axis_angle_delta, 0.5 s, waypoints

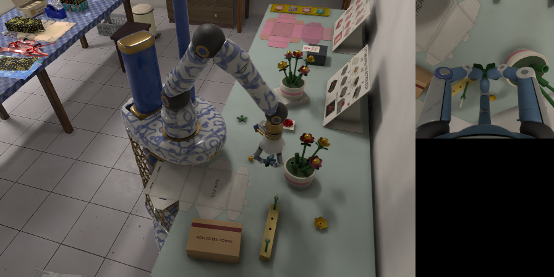R 417 147 142, -1 1 -100, 62 78 0, 9, tips 0 -13 132, 11 7 132, -11 6 132. Base. Camera 887 -538 1085, -55 45 -70, 67 74 -5

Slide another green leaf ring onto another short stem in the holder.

position: 10.9 -8.7 2.1; rotation: -0.63 -0.74 -0.22 0.3; gripper: 0.0; thumb: 0.0 0.3 -0.2; index: -0.5 -0.3 -0.3; middle: 0.3 -0.2 -0.2
base: 0.0 0.0 0.0
